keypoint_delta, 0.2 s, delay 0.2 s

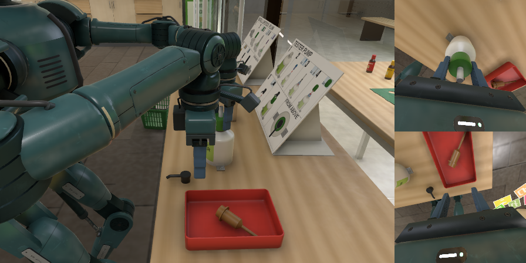R 5 317 432, 0 100 1, 3 1 -100, 52. L 67 370 695, -1 100 1, 53 1 -85, 47. Base. Camera 1317, 0 50 87, 100 0 0

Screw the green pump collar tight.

R500500500 L501500500461499501536500499 B500500500
